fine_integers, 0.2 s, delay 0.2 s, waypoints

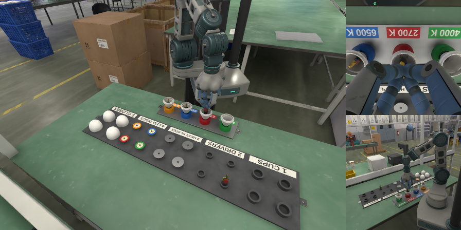R 330 -86 109, 0 0 -100, 97 23 0, 0, tips 0 -9 158, 10 0 158, 0 10 158, -10 0 157. Base. Camera 926 -265 575, -75 3 -66, 7 100 -3
33039,-8634,10883,19527,24588,-1,24,0,-884,15772,958,0,15768,0,1040,15806,-992,0,15734,0,0,0

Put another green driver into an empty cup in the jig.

33018,-8713,9981,19537,24619,-60,0,0,145,15200,-653,0,14843,0,-699,14831,533,0,14879,-4,0,1
